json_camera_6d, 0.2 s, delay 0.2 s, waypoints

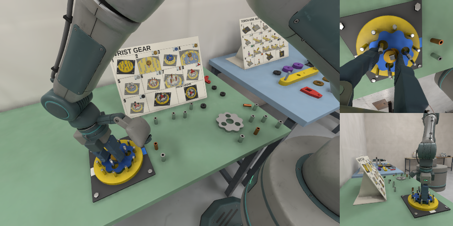R -171 146 506, 23 72 66, 97 -11 -22, 40. Camera 499, -4 -72 -69
{"arm": {"position": [-0.171, 0.146, 0.506], "rotation": [0.089, -0.691, 0.718, 0.969, -0.105, -0.222], "gripper": 0.040}}

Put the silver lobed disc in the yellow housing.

{"arm": {"position": [-0.171, 0.127, 0.487], "rotation": [0.085, -0.692, 0.717, 0.969, -0.109, -0.220], "gripper": 0.040}}
